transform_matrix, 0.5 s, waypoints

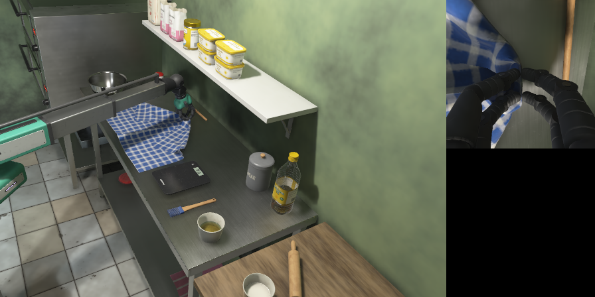R 529 993 39, 16 31 -94, 68 66 33, 0, tips 18 -8 146, 18 8 146, -18 8 146, -18 -8 145. Camera 1059 -688 1039, -15 81 -56, 97 24 9
matrix: -0.717 0.679 0.156 0.529 0.688 0.656 0.311 0.993 0.109 0.330 -0.938 0.039; gripper: 0.000; thumb: 0.018 -0.008 0.146; index: 0.018 0.008 0.146; middle: -0.018 0.008 0.146; ring: -0.018 -0.008 0.145

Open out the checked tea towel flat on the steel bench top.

matrix: -0.717 0.679 0.156 0.529 0.688 0.655 0.311 0.993 0.109 0.330 -0.938 0.036; gripper: 0.003; thumb: 0.018 -0.013 0.145; index: 0.018 0.012 0.145; middle: -0.018 0.012 0.145; ring: -0.018 -0.012 0.145
